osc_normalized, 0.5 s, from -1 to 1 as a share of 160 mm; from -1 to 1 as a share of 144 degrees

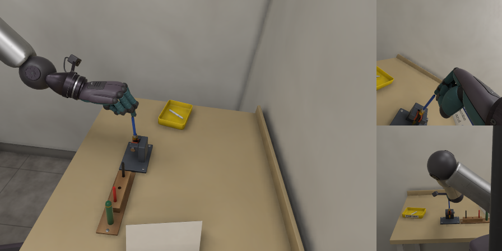R 579 128 169, 57 -6 -82, 79 -23 56, 0, tips 21 44 80, 17 47 124, 6 44 74, -10 40 66, -22 39 59. Camera 566 -447 582, 23 76 -61, 97 -20 12

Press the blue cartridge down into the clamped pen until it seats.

[0.006, -0.001, -0.020, 0.000, 0.000, 0.000, 1.00, 0.000, 0.000, 0.000, -0.001, 0.010, 0.007, 0.000, 0.000, 0.000, 0.000, 0.000, 0.000, 0.000, 0.000, 0.000]
